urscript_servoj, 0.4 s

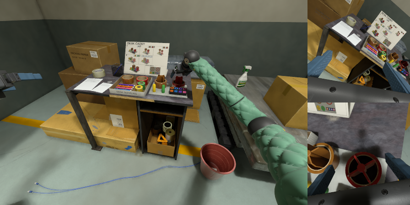R joints 58 39 -38 92 -134 83 25, 976 -325 112, 63 7 -78, 11 -99 1, 110. L joints 24 48 15 143 55 -88 -135, 603 385 288, 90 -21 -38, -8 -94 33, 110. Torso joints 461. Base. Camera 147 -12 486, 80 -12 -59, -14 -99 0
servoj([1.0153, 0.6889, -0.6695, 1.6131, -2.3425, 1.4490, 0.4347]) # right
rq_move(1) # right
servoj([0.4169, 0.8428, 0.2690, 2.5013, 0.9647, -1.5368, -2.3493]) # left
rq_move(0) # left
set_torso([0.461])
set_base([0.000, 0.000, 0.0000])

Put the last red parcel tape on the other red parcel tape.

servoj([1.1155, 0.5728, -0.7094, 1.5224, -2.3363, 1.4847, 0.3951]) # right
set_base([0.000, 0.000, -0.0005])
